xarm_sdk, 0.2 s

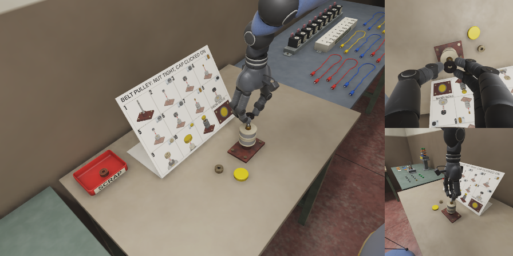R 589 -246 164, 1 0 -100, 35 94 0, 22, tips 0 -23 177, 15 22 177, -15 22 178. Base. Camera 276 385 743, 49 -55 -67, -78 -62 -7
arm.set_servo_cartesian([589.3, -246.4, 163.8, 179.7, 0.5, 159.3])
arm.set_gripper_position(124)
arm.move_thumb(0.0, -22.7, 176.5)
arm.move_index(15.2, 21.8, 177.3)
arm.move_middle(-15.2, 22.2, 178.2)
base.move(0.0, 0.0, 0.0)

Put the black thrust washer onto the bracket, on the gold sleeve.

arm.set_servo_cartesian([589.4, -247.5, 154.3, 179.7, 0.4, 159.3])
arm.set_gripper_position(43)
arm.move_thumb(0.0, -15.6, 174.3)
arm.move_index(15.2, 17.4, 175.7)
arm.move_middle(-15.2, 15.7, 176.0)
